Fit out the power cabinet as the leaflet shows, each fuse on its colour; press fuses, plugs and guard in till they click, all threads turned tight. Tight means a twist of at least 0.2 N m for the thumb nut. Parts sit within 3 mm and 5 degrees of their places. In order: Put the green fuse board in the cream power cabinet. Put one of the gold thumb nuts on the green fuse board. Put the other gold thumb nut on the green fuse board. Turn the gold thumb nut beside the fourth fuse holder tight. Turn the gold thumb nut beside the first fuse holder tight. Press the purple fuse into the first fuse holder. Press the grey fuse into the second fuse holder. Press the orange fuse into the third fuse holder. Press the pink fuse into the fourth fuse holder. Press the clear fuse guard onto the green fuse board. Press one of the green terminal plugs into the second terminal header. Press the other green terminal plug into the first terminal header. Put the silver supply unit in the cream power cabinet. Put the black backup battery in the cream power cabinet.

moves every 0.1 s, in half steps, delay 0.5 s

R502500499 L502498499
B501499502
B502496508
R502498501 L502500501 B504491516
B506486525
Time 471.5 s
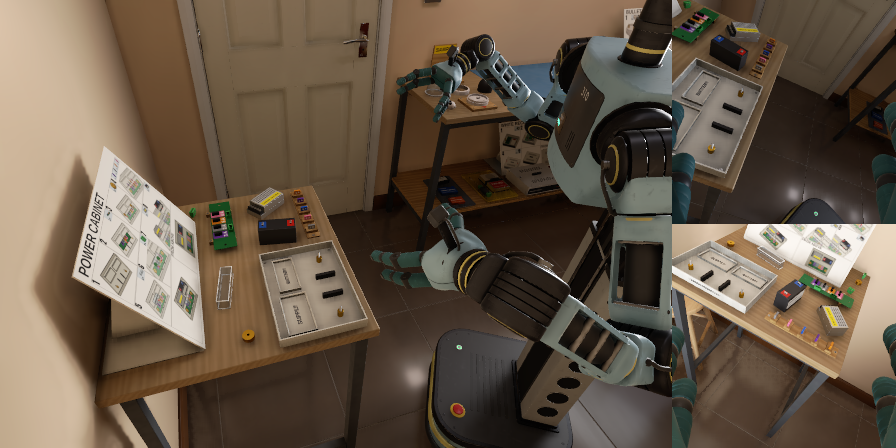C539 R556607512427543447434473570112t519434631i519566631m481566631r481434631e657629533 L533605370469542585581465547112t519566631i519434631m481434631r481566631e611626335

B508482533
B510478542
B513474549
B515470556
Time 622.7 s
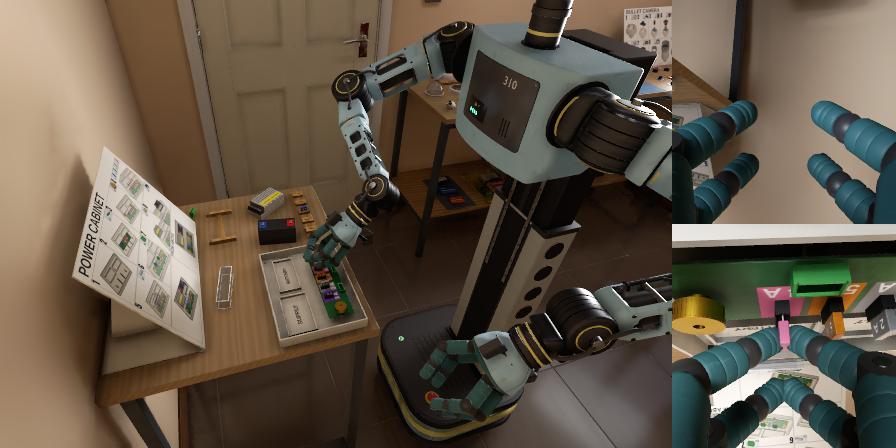C539 R490669424432567470535493406000t518493629i519507630m481504630r481495630e513604510 L542645331424564489514500401030t519523631i519477631m481476631r481523631e654584347

R499500502
hold
hold
hold
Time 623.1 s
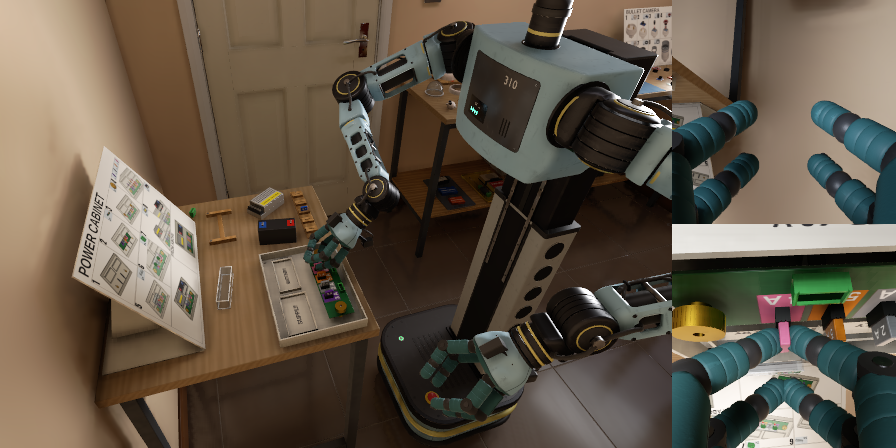C539 R490669424432567470535493406000t517493629i519507630m481504630r481495630e513604510 L542645331424564489514500401030t519523631i519477631m481476631r481523631e654584347

R501500502t500514493i500477487m500479487r500521487
Rt499500500i500499500m500501500r500501500
R501498502t500498500i500502500m500502500r500498500
R501496502t500496500i500504500m500504500r500496500
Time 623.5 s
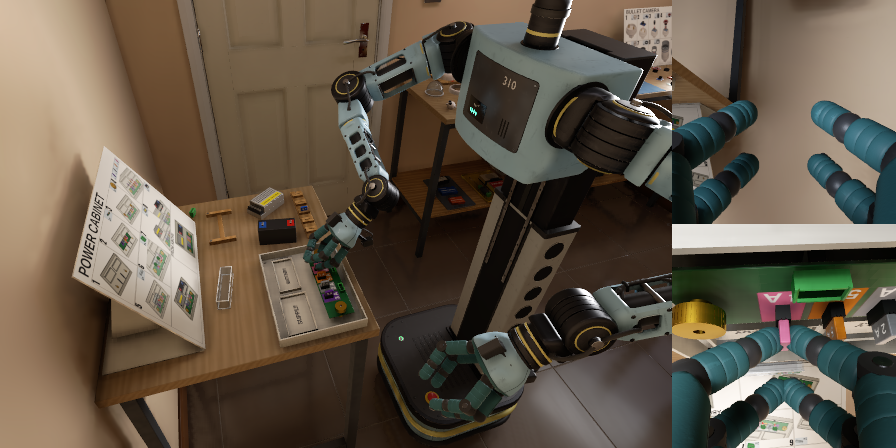C539 R490669424432567470535493406000t518493629i519508630m481504630r481495630e513604510 L541645331424564489514500401030t519523631i519477631m481476631r481523631e654584347

Rt501494500i500506499m500507500r500493500
R501494502t501492501i500506499m500507500r500493500
R501492504t500496501i500504500m500506500r500494500
R501486504t500499501r500496501
R500472506500504500500m500502501
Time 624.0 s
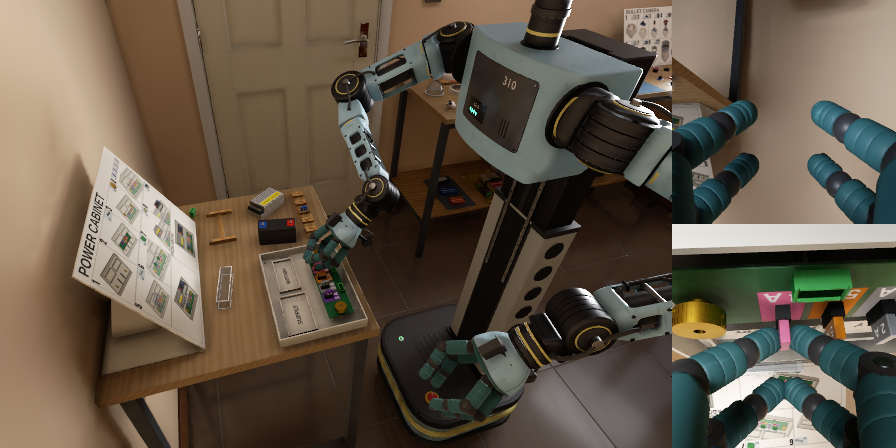C539 R490669424432567470535493406003t518491630i519510631m481507631r481493630e513604510 L541645331424564489514500401030t519523631i519477631m481476631r481523631e654584347

R495456512500508500500
R481448533502522499500e490476507
R462448562504536499500e489474518
R444456592505546496500e492476536
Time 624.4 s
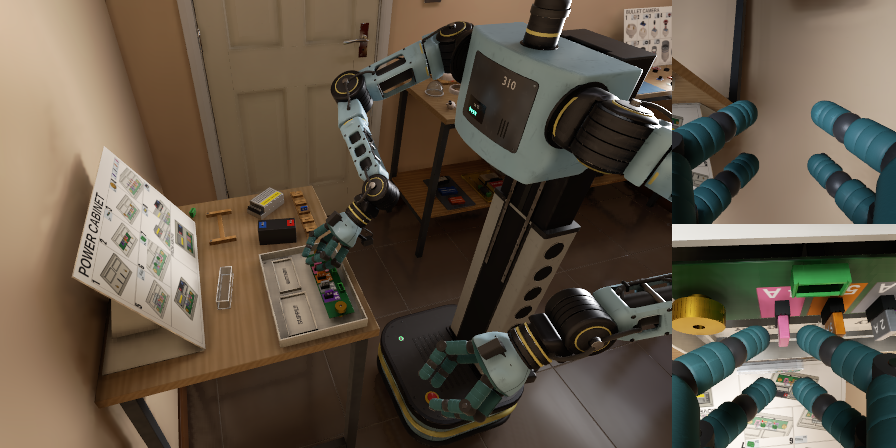C539 R490668424432567470535493406016t518484631i519516631m481514630r481486630e513603511 L541645331424564489514500401030t519523631i519477631m481476631r481523631e655584347

R431464615505548496500e495476554
R424474628505544496500t500499500e499476567
R419480633505542496500e503474572
R419484633505540496500e507476571
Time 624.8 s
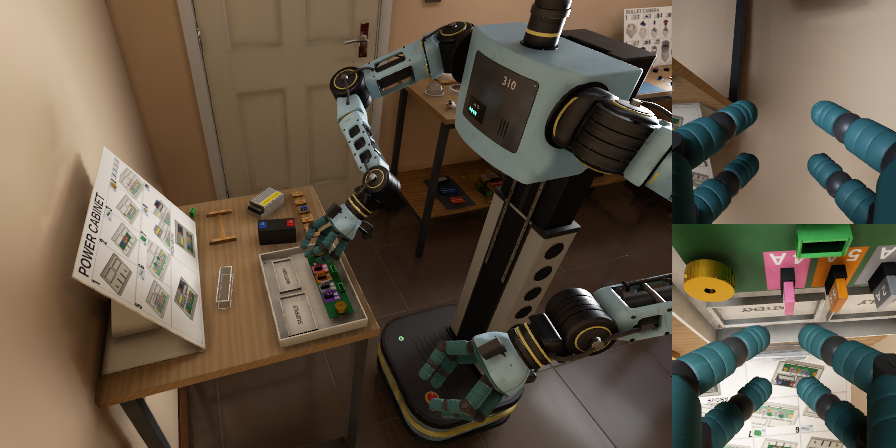C539 R488661427430567475528493404016t518484631i519516631m481516631r481484631e511600513 L541645331424564489514500401030t519523631i519477631m481476631r481523631e655584347

R421486631503540495500e510478566
R424492628503540495500e511482557
R427496623503540495500e511488545
R435504608503542495500e508492525
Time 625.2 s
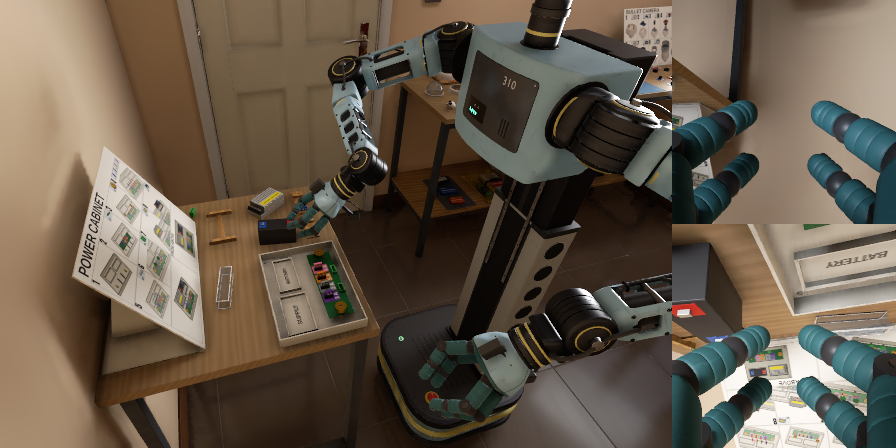C539 R476655446428569496501496400016t518484631i519516631m481516631r481484631e510596524 L541645331424564489514500401030t519523631i519477631m481476631r481523631e655583347

R448514589503540495500
R464522561501532498500
R480526537502522499500
R491520517
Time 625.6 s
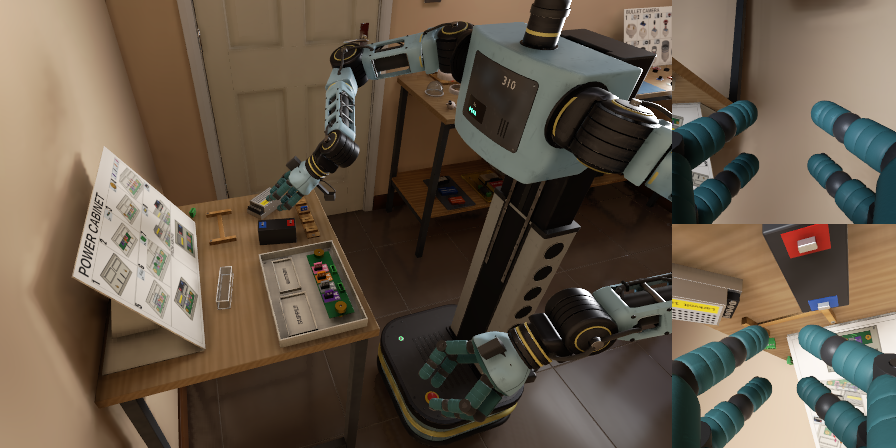C539 R462653469431572514478498402016t518484631i519516631m481516631r481484631e512592535 L541645331424564489514500401030t519523631i519477631m481476631r481523631e655584347

R498510507500506500500
hold
hold
B500500501
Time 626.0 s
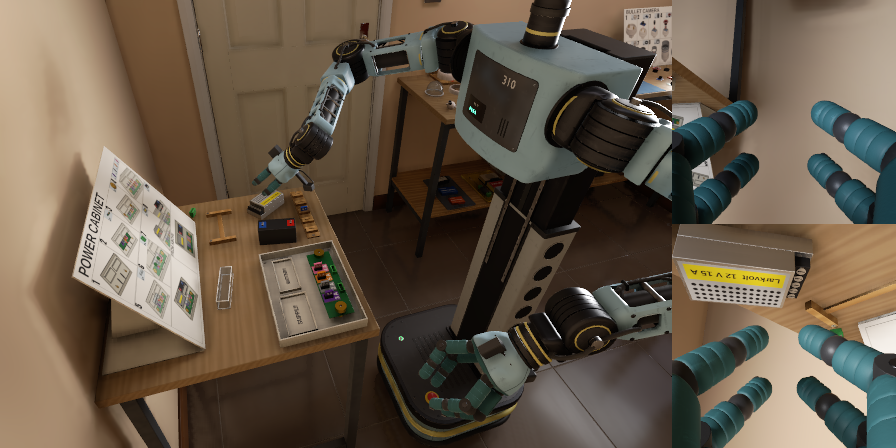C539 R453656483438573529457500410016t518484631i519516631m481516631r481484631e513593536 L541645331424564489514500401030t519523631i519477631m481476631r481523631e654583347

B501497507
B503493519
B506487533
B508482546
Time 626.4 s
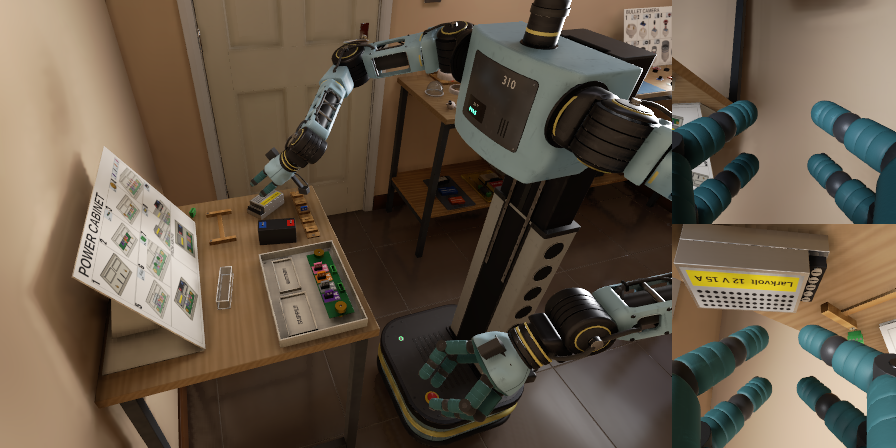C539 R452658485439573531454500411016t518484631i519516631m481516631r481484631e513593535 L541645331424564489514500401030t519523631i519477631m481476631r481523631e655583347

B510478558
B512475567
B513473574
B514471578
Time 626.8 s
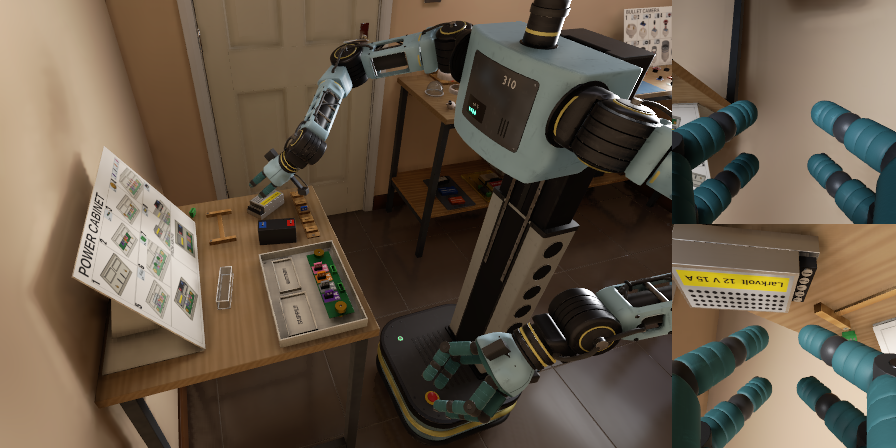C539 R451658480438573529457500410016t518484631i519516631m481516631r481484631e507593532 L545645330425564486518500402030t519523631i519477631m481476631r481523631e658583352

B515470580
B515471579
B513473575
B512475568
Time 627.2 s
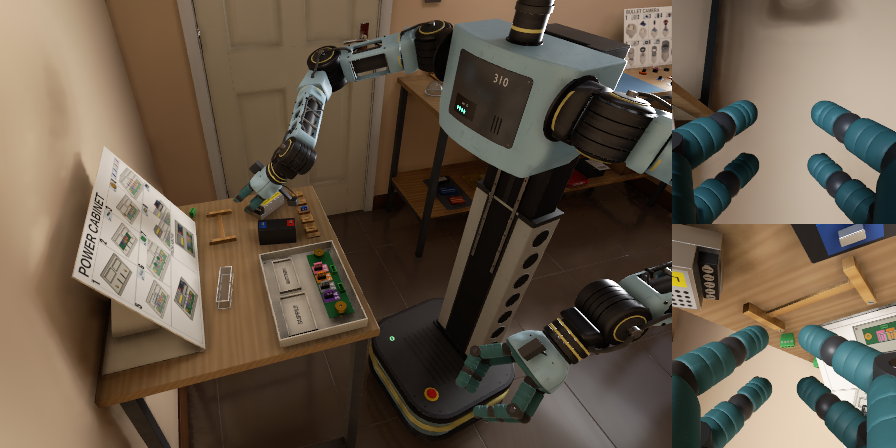C539 R441658457434573517475500403016t518484631i519516631m481516631r481484631e489593520 L563645328429564472537500407030t519523631i519477631m481476631r481523631e669583370

B510478559
B508482548
B506487534
B504492520
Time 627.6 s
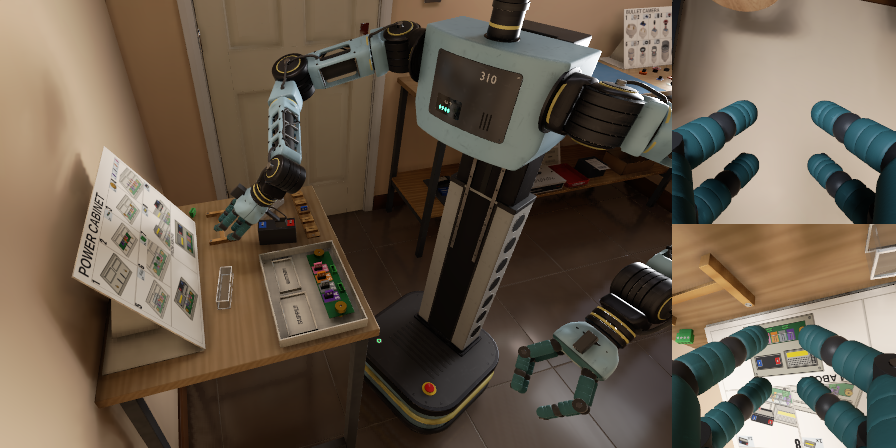C539 R437658432432573503495500400016t518484631i519516631m481516631r481484631e469593501 L582645330436564458554500416030t519523631i519477631m481476631r481523631e679583394

hold
hold
hold
hold
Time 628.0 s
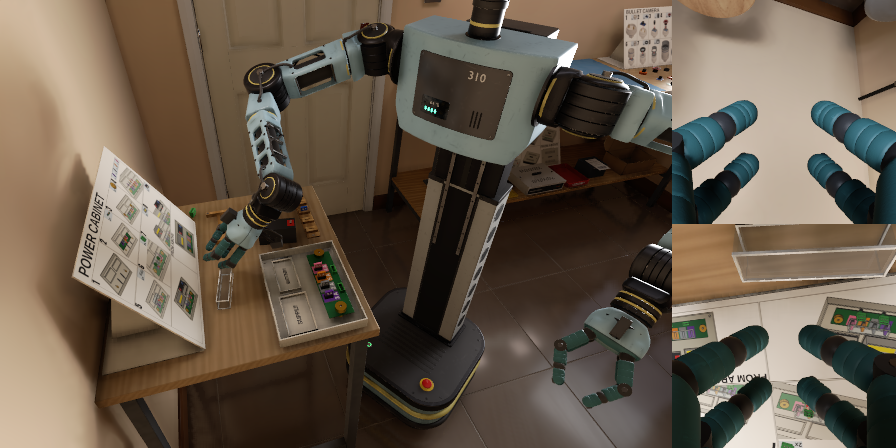C539 R437658412432573493511500401016t518484631i519516631m481516631r481484631e459593486 L596645334443564449567500426030t519523631i519477631m481476631r481523631e682583411

hold
hold
R497514505t500491500i500510500m500510500r500490500
R496528507t500479500i500521500m500522500r500478500
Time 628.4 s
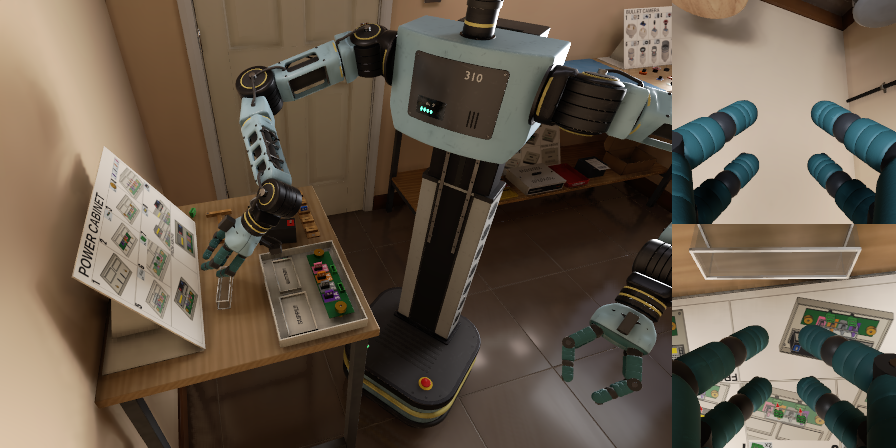C539 R437658409432573491513500401016t518484631i519516631m481516631r481484631e458593485 L598645334444564447568500427030t519523631i519477631m481476631r481523631e682583413

R495542510t500469500i500531500m500532500r500468500
R494546508t500464500i500537500m500537499r500463499
R498542507t500471500i500531500m500532499r500468499
R499530504t500483499i500520499
